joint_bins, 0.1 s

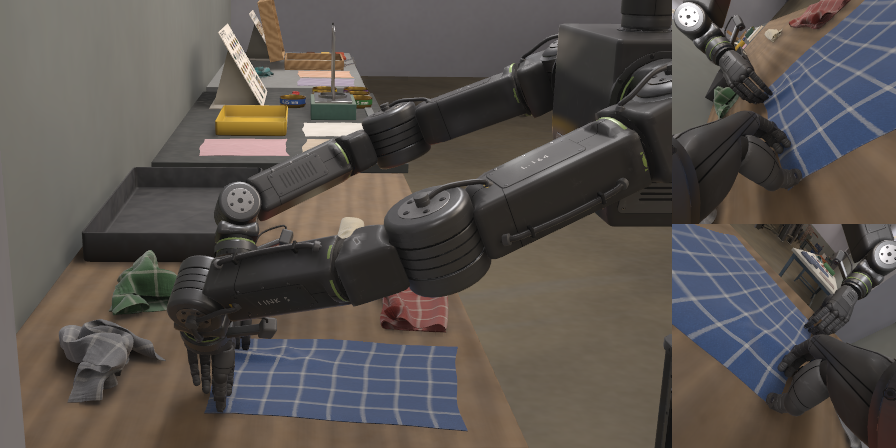R joints 65 25 -85 52 114 -59 -79, 580 -115 13, 0 0 -100, 0 100 0, 31, tips 13 18 104, 18 61 105, 4 61 105, -11 61 102, -23 63 92. L joints 65 17 -83 43 112 -60 -79, 596 78 13, 0 0 -100, 0 100 0, 31, tips 13 -18 105, 18 -61 106, 3 -61 105, -10 -62 102, -23 -63 92. Torso joints 810. Base. Camera 491 1215 570, -4 -96 -27, -100 3 1

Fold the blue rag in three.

128 127 128 127 128 128 127 96 128 128 128 128 128 128 128 128 128 128 128 128 128 128 128 128 127 128 126 128 128 127 97 128 128 128 128 128 128 128 128 128 128 128 128 128 128 128 128 128 128 128
